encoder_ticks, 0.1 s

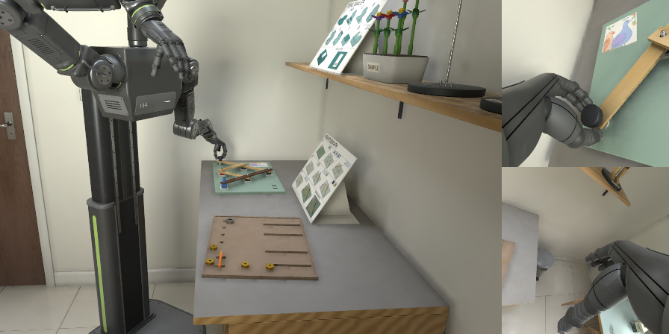R joints -2 123 23 116 -74 62 -141, 451 -306 582, 0 0 -100, 100 0 0, 81, tips 13 -10 103, 18 89 104, 3 90 105, -11 90 102, -24 88 86. L joints -18 19 108 61 35 -55 -42, -85 696 59, 0 -1 -100, -26 -97 1, 33, tips 13 -16 104, 20 -62 105, 5 -62 105, -9 -35 48, -18 -35 43. Torso joints 915. Base. Camera 1067 -1019 657, -46 83 -30, 87 50 3
2028,3443,2314,3368,1203,2756,449,81,13,-10,103,18,89,104,3,90,105,-11,90,102,-24,88,86,1844,2265,3280,2742,2449,1417,1570,33,13,-16,104,20,-62,105,5,-62,105,-9,-35,48,-18,-35,43,915,0,0,2048

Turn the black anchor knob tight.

2027,3444,2315,3367,1204,2756,449,81,13,-10,103,18,89,104,3,90,105,-11,90,102,-24,88,86,2008,2253,3335,2848,2031,1467,2007,38,13,-14,104,20,-66,105,5,-65,105,-9,-34,51,-18,-34,46,915,0,0,2048
